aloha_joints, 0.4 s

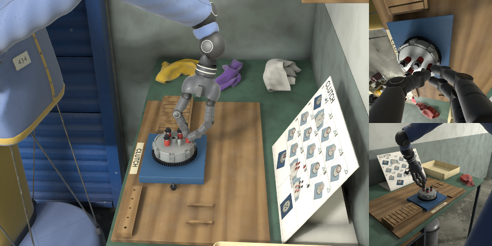R joints 126 8 -131 100 -75 36 162, 706 -94 922, -17 -35 -92, 98 4 -20, 0, tips 0 -10 175, 15 10 178, -15 6 177. Torso joints 555. Base. Camera 1049 -1318 1805, -23 80 -56, 96 26 -3
[2.193, 0.132, -2.289, 1.753, -1.313, 0.632, 2.823, 0.00, 0.000, -0.010, 0.175, 0.015, 0.010, 0.178, -0.015, 0.006, 0.177, 0.555, 0.000, 0.000, 0.000]

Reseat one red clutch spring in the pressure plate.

[2.204, 0.135, -2.283, 1.755, -1.319, 0.638, 2.820, 0.10, 0.000, -0.020, 0.176, 0.015, 0.019, 0.178, -0.015, 0.018, 0.178, 0.556, 0.000, 0.000, 0.000]
